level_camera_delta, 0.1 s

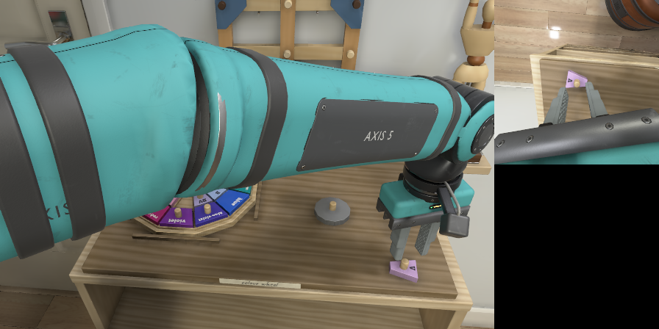R 227 469 404, 0 100 0, -98 0 -20, 30. Camera 541, -2 60 80, 100 4 0

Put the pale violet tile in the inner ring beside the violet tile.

R500506501
